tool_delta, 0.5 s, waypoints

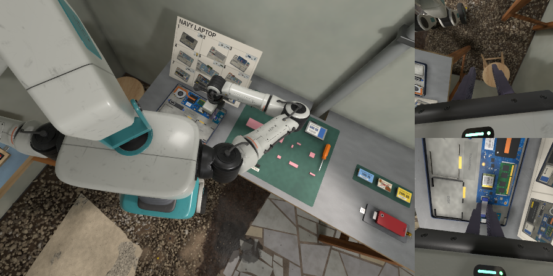R 52 912 436, 0 100 0, 54 1 84, 13. L -539 725 480, 0 100 0, -99 0 11, 42. Base. Camera 940, 3 95 32, 100 -3 0

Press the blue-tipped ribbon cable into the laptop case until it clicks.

R500500505500500500515 L500500500
